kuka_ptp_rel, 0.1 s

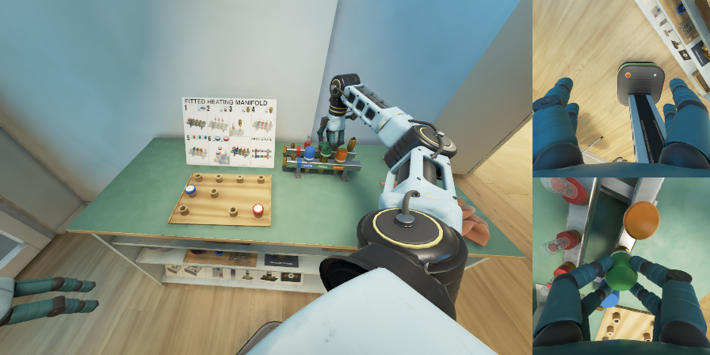R joints 66 82 -53 63 -99 100 4, 404 -638 154, 0 0 -100, -91 42 0, 17, tips 19 -16 129, 19 17 130, -19 16 130, -19 -16 130. L joints 80 54 -61 126 -82 110 -18, 368 183 208, 0 0 -100, 0 -100 0, 112, tips 19 66 131, 19 -66 131, -19 -66 131, -19 66 131. Torso joints 608. Base. Head -41 44. Camera 115 -56 553, 54 -48 -69, -66 -75 0

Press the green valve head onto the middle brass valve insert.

R: PTP_REL {A1 -0.35, A2 0.14, A3 -0.13, A4 0.18, A5 0.27, A6 -0.40, A7 0.10}
R: GRIP(2.1)
